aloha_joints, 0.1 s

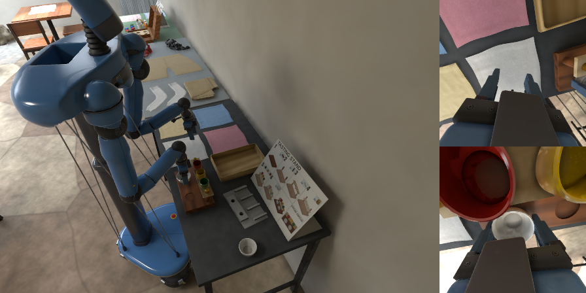R joints -53 -11 111 0 -101 36, 252 13 880, 0 0 -100, 29 -96 0, 80. L joints 22 -23 136 5 -106 -29, 294 282 962, 14 -4 -99, -14 -99 2, 55. Torso joints 781. Base. Camera 481 -965 2015, -1 73 -68, 100 -1 -3
[0.389, -0.409, 2.369, 0.092, -1.844, -0.499, 0.59, -0.929, -0.190, 1.945, -0.003, -1.759, 0.630, 0.85, 0.781, 0.000, 0.000, 0.000]

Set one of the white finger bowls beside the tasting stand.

[0.389, -0.409, 2.369, 0.092, -1.844, -0.498, 0.59, -0.932, -0.190, 1.929, -0.003, -1.741, 0.633, 0.80, 0.781, 0.000, 0.000, 0.000]
